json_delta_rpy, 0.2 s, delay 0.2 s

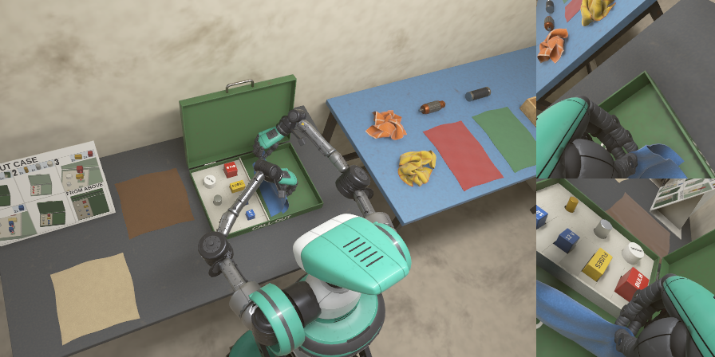R 654 -178 99, 1 6 -100, 16 99 6, 0, tips 16 48 121, 21 61 124, 4 62 124, -12 59 122, -27 61 109. L 469 -147 102, 0 5 -100, 14 99 5, 0, tips 16 -45 121, 21 -58 126, 5 -55 124, -12 -52 122, -27 -54 109. Base. Camera -186 559 1637, 40 -37 -83, -54 -84 12

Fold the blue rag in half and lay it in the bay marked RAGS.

{"right": {"position": {"x": 0.0, "y": 0.3, "z": 0.1}}}
